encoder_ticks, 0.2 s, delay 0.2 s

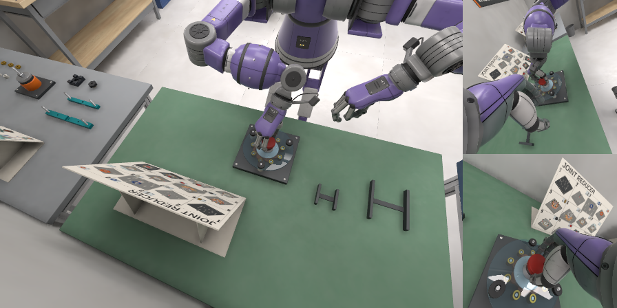R joints 114 19 -97 110 50 -99 113, 496 -5 81, 1 0 -100, 92 -38 0, 40, tips 15 18 124, 24 73 125, 5 73 125, -10 43 56. L joints 131 76 -92 123 111 -62 -19, 414 195 202, 0 0 -100, -42 91 0, 37, tips 15 -21 125, 24 -73 126, 6 -73 125, -10 -40 66. Torso joints 418. Base. Camera 877 59 696, -42 -24 -88, -36 93 -8
3346,2262,943,3299,2622,924,3338,40,15,18,124,24,73,125,5,73,125,-10,43,56,3534,2908,1003,3446,3305,1339,1828,37,15,-21,125,24,-73,126,6,-73,125,-10,-40,66,418,0,0,2048

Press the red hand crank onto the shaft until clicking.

3343,2262,944,3297,2622,925,3336,45,14,15,124,24,76,125,5,76,125,-10,43,56,3534,2908,1003,3446,3305,1339,1827,36,15,-21,125,24,-73,126,6,-73,125,-10,-40,66,418,0,0,2048
